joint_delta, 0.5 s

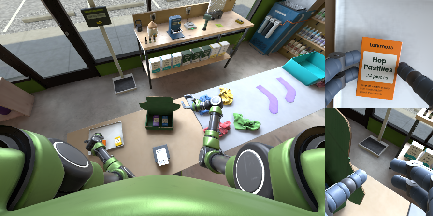R joints 18 6 92 59 -106 -3, 583 -171 1084, 68 62 -39, 73 -58 35, 29, tips 0 -24 145, 12 22 146, -12 23 146. L joints 53 -12 87 22 -36 124, 303 524 845, -8 26 -96, 96 27 0, 43, tips 0 30 145, 12 -30 147, -12 -31 147. Torso joints 817. Base. Head 0 60. Camera 99 1 1805, 50 0 -87, 0 -100 0

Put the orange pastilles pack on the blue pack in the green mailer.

R500500500500500500501t500500500i500500500m500500500 L354446617510410479485t500492498i500508498m500506499
